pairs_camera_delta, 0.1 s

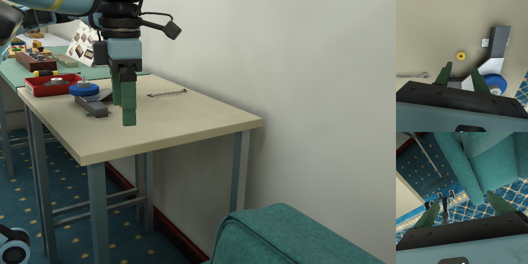R -129 -42 662, -3 94 35, 32 34 -88, 110. L -254 -177 1270, -5 93 35, -94 8 -32, 46. Base. Camera 380, 3 -94 -35

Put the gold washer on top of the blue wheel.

R: position x=+0 y=-1 z=+0 | L: position x=+3 y=+37 z=+13 rotation rx=-0.2 ry=+0.1 rz=-0.4 | base forward=+0 left=+0 turn_left=+0.0
